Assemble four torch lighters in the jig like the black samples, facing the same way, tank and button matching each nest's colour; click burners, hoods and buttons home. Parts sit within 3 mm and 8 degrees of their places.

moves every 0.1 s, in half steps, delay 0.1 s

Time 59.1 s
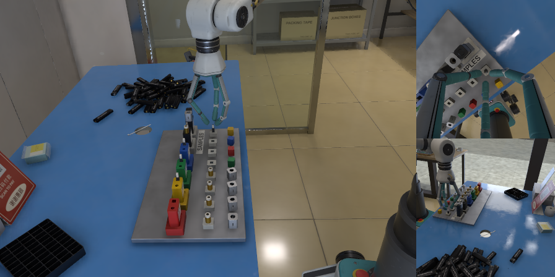C533 R499623461500600500598500522019t500484699i514508699m486508699e568531518

R504496499500544500500
R504498500500544500500e505498502
R503498501500540500500
R502498499500528500500
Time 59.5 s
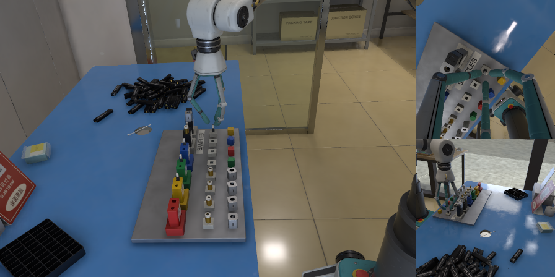C533 R499623461500600500600500500019t500484699i514508699m486508699e569532518

R502498499500516500500
hold
hold
hold
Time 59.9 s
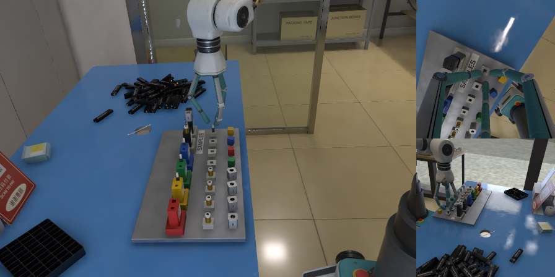C533 R499623461500600499599500488019t500484699i514508699m486508699e569531518

hold
R501512497500492500500
R501524497500484500500
R501532497
R501528497501490502500
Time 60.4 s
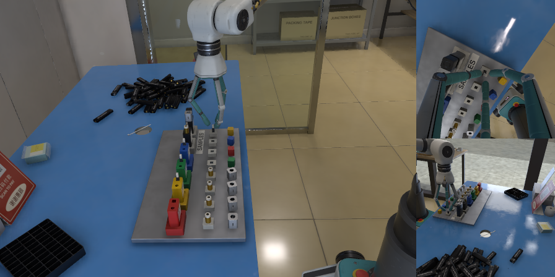C533 R499626461500600499600499492019t500484699i514508699m486508699e569532518

R501518497
hold
hold
Rt500502500i498498500m502499500
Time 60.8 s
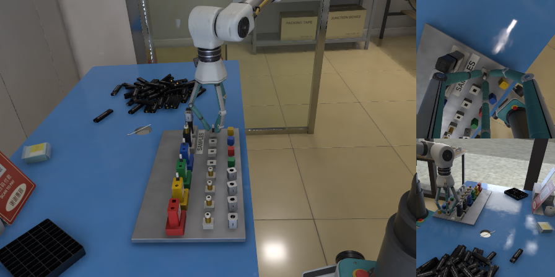C533 R499629461500600499600500495019t500484699i514508699m486508699e568534518

Rt500504500i496497500m504498500
Rt500504500i496497500m504498500
Rt500504500i496498500m504498500
Rt500504500i496498500m504498500
Rt500504500i496498500m504498500
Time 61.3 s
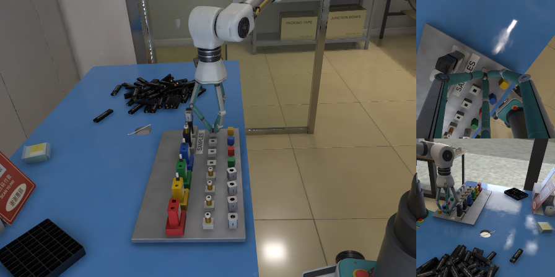C533 R499629461500600499600500495009t500489699i509505699m491505699e568534518

Rt500501500i499500500m501500500
Rt500504498i494496497m505497497
Ri493496497m506496497
hold
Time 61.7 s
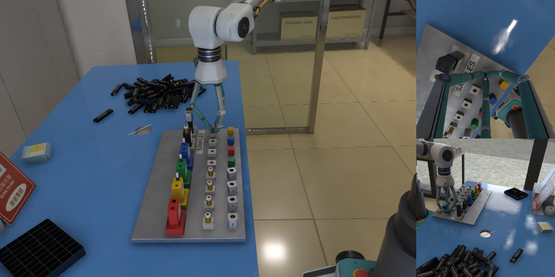C533 R499629461500600499600500495006t500490699i508504700m492505699e568534518

hold
R500480496
R500462487
R491454459
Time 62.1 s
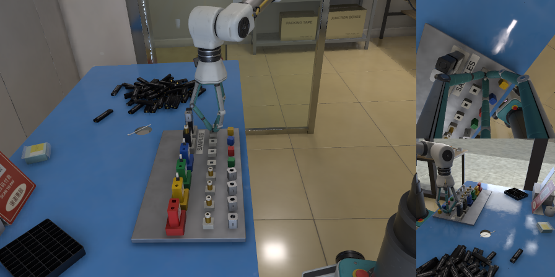C533 R499629461500600499600500495005t500491699i507504700m492504699e568534518

R485456425e447482473
R476464389e419484455
R471468370e406486441
R470472357e400490431
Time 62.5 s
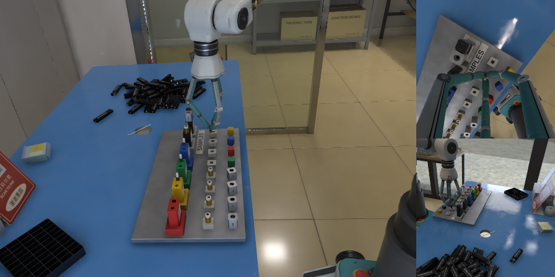C533 R497622452500600499600500495005t500491699i507504700m492504699e562531514

R469472354e398492421
R471474353e399494412
R469474354e406494407
R469474354e410494401
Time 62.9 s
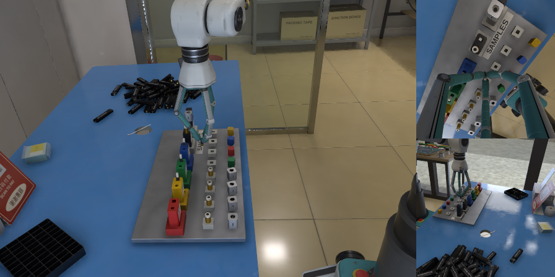C533 R491618429500600500600500495005t500491699i507504700m492504699e544529502

R469474354e417494397
R469476354e421494391
R469474354e428494386
R472476355e435496381
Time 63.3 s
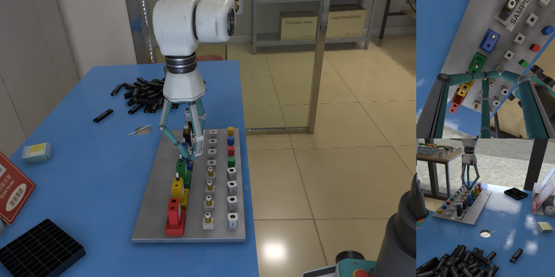C533 R486614405500600500600500495005t500491699i507504699m492504699e530528485

R472480361e443498382
R476494383
R482510413
R491514448
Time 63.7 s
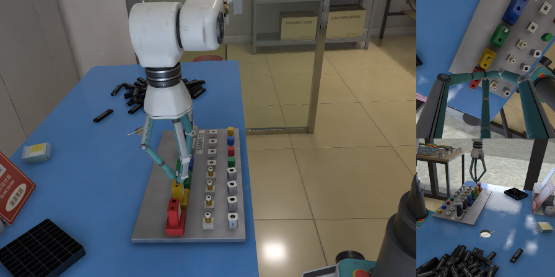C533 R481611383500600500600500495005t500491699i507504699m492504699e520527466

hold
hold
hold
hold
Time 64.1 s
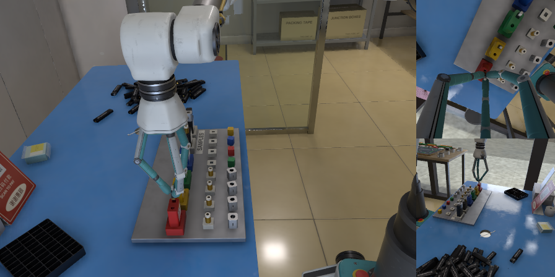C533 R479613377500600500600500495005t500491699i507504699m492504699e518528460

hold
R500502500500480500500
R500506500500462500500
R500510500500462500500
R500514500
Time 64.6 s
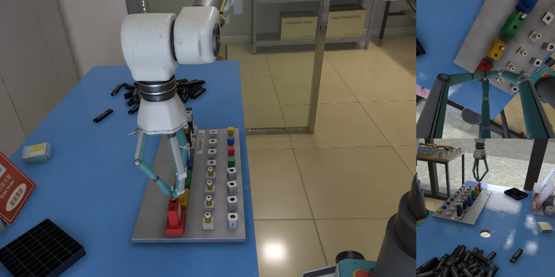C533 R479614377500600499600500504005t500491699i507504699m492504699e518529460

R502520499
R502524499
R501518497
hold
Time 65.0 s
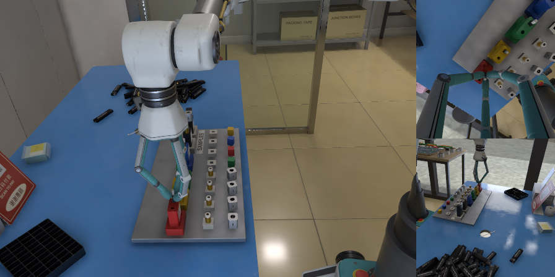C533 R479616377500600499599500514005t500491699i507504699m492504699e518531460

R501502497
hold
hold
hold
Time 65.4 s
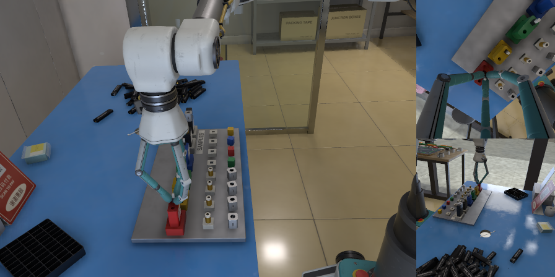C533 R479618377500600499599500514005t500491699i507504699m492504699e518532460

Rt500503499i496497498m504498499
Rt500501500i499499500m501499500
Rt500499500i501500500m499500500
Rt500499500i501501500m499501500
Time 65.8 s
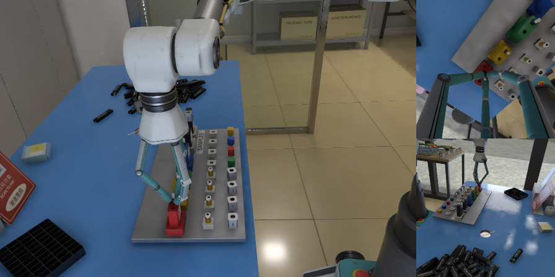C533 R479618377500600499599500514006t500490699i507504700m492505699e518532460

Rt500498500i502501500m499501500
Rt500497500i502501500m498501500
Rt500496500i505503500m496502500
hold
